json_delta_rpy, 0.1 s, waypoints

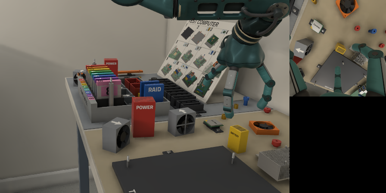R 514 -44 113, 10 3 -99, 23 -97 -1, 131, tips 0 -116 131, 45 26 153, -46 26 153. Base. Camera 161 -608 331, 22 92 -32, 98 -22 3

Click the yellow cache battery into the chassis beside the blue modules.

{"arm": {"position": {"x": 1.8, "y": -5.0, "z": -20.1}, "rotation": {"roll": -0.3, "pitch": -0.1, "yaw": -0.1}, "grip": 0.89, "thumb": {"thumb_x": 0.0, "thumb_y": -0.4, "thumb_z": 0.6}, "index": {"index_x": 0.3, "index_y": 0.4, "index_z": -0.2}, "middle": {"middle_x": -0.1, "middle_y": -0.1, "middle_z": 0.1}}, "base": {"forward": 0.5, "left": 0.0, "turn_left": -0.1}}
